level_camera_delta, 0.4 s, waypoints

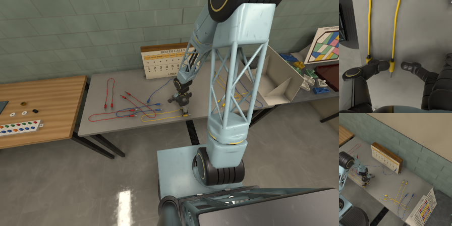R 95 772 524, 7 100 2, -29 0 96, 26, tips 0 -26 158, 30 124 157, 0 23 160, -30 125 157. Base. Camera 781, 0 85 53, 100 0 0

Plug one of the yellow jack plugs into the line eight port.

R500504501500500500500t500499500i500500500m500500500r500500500
